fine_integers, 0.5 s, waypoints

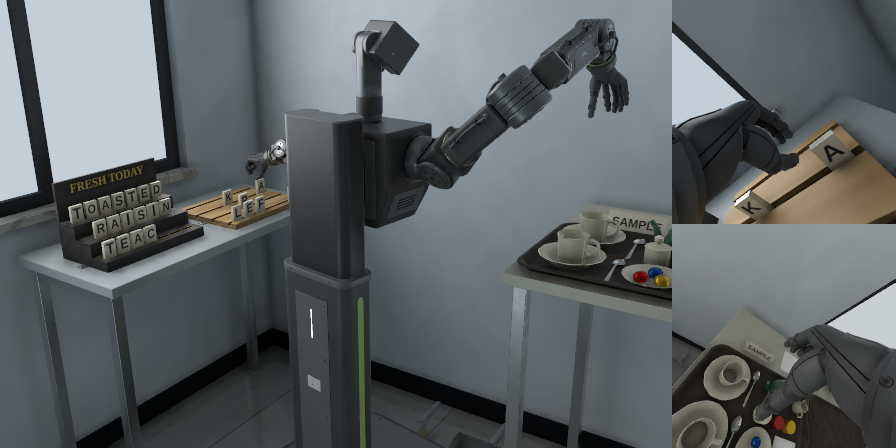R 361 -438 419, 0 0 -100, 100 0 0, 81, tips 13 -10 103, 18 89 104, 3 90 105, -11 90 102, -24 88 86. L 301 789 77, -8 46 -88, 14 -87 -47, 21, tips 12 -23 104, 20 -56 106, 6 -56 105, -8 -34 55, -18 -33 50. Base. Camera -1222 -1163 713, 67 67 -32, 70 -71 -3
36142,-43835,41921,-22198,-22198,4,8060,1254,-1036,10329,1775,8900,10427,331,8963,10528,-1054,8991,10218,-2365,8785,8576,30146,78874,7730,-26456,-2133,617,2083,1227,-2275,10427,1963,-5617,10566,562,-5619,10521,-837,-3355,5517,-1785,-3304,4994,0,0,0

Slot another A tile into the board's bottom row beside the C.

36116,-43869,41917,-22200,-22200,5,8060,1252,-1034,10329,1776,8898,10428,330,8961,10528,-1056,8989,10218,-2366,8784,8576,33684,79854,6530,-26447,-2083,513,2162,1226,-2198,10426,1936,-5635,10566,558,-5569,10519,-838,-3355,5520,-1733,-3331,4935,7,-10,-3
